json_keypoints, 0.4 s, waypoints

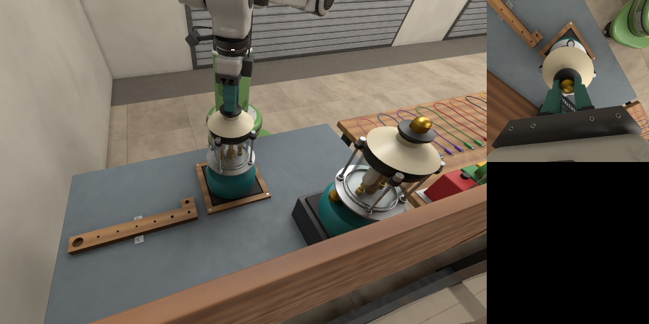R 428 -655 322, 0 0 -100, -45 89 0, 25. Base. Camera 726 -1027 637, -37 55 -75, 80 60 4
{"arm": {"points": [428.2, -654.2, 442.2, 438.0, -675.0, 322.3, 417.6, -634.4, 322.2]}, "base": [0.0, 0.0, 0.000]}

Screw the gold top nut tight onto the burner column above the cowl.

{"arm": {"points": [427.4, -654.2, 442.7, 428.2, -664.5, 322.7, 425.7, -644.7, 322.7]}}
